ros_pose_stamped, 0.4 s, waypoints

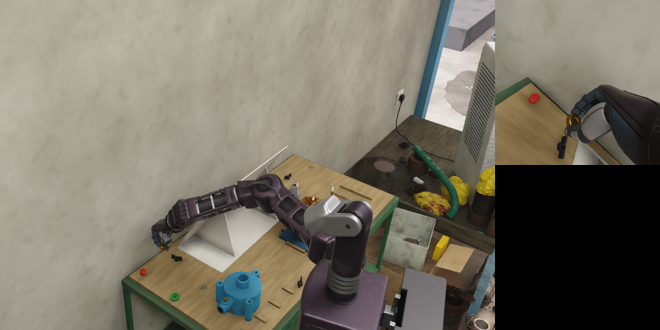R 642 -329 94, -2 -8 -100, 96 -29 0, 19, tips 13 22 105, 18 54 105, 3 54 106, -11 48 102, -24 50 92. Base. Camera -8 799 1238, 27 -79 -54, -94 -35 5
pose: {position: {x: 0.6419, y: -0.3291, z: 0.0936}, orientation: {x: 0.802, y: 0.595, z: -0.034, w: 0.026}}
gripper: {position: 0.0193}
thumb: {thumb_x: 0.0130, thumb_y: 0.0219, thumb_z: 0.1046}
index: {index_x: 0.0177, index_y: 0.0537, index_z: 0.1054}
middle: {middle_x: 0.0034, middle_y: 0.0539, middle_z: 0.1060}
ring: {ring_x: -0.0109, ring_y: 0.0476, ring_z: 0.1022}
little: {little_x: -0.0236, little_y: 0.0497, little_z: 0.0919}
base: {forward: 0.0000, left: 0.0000, turn_left: 0.000}

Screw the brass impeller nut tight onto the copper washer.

pose: {position: {x: 0.6419, y: -0.3291, z: 0.1936}, orientation: {x: 0.802, y: 0.595, z: -0.035, w: 0.025}}
gripper: {position: 0.0046}
thumb: {thumb_x: 0.0130, thumb_y: 0.0339, thumb_z: 0.1016}
index: {index_x: 0.0178, index_y: 0.0477, index_z: 0.1034}
middle: {middle_x: 0.0034, middle_y: 0.0480, middle_z: 0.1040}
ring: {ring_x: -0.0109, ring_y: 0.0481, ring_z: 0.1021}
little: {little_x: -0.0236, little_y: 0.0496, little_z: 0.0919}
base: {forward: 0.0002, left: 0.0009, turn_left: 0.001}
